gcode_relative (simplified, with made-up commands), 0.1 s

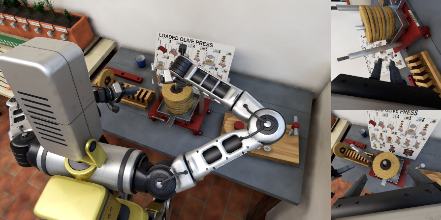R 461 -170 342, 54 20 -82, 35 -94 0, 110. L 481 48 206, 65 -64 -41, -1 54 -84, 22. Base. Camera -142 -334 999, 55 22 -81, 25 -96 -9

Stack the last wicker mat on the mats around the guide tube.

T2 G91 G1 X4.6 Y18.0 Z-3.3 A3.8 B-0.3 C-0.6 S21.5
